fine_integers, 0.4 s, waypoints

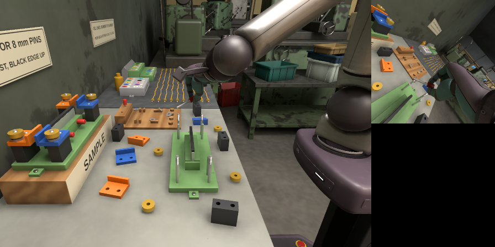R 462 -106 182, 2 -41 -91, 40 -83 38, 3, tips 15 34 125, 17 59 126, 6 45 63, -10 43 56, -22 42 51. Base. Camera 502 531 408, -3 -90 -44, -100 2 1
46163,-10571,18223,26670,5617,-912,270,1521,3425,12457,1684,5887,12583,634,4503,6303,-999,4304,5567,-2199,4198,5065,0,0,0

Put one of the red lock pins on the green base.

37212,-8364,11223,29929,1706,2675,0,1626,4667,12040,1780,4752,12161,633,4503,6290,-1012,4330,5557,-2161,4199,5057,-66,-34,0
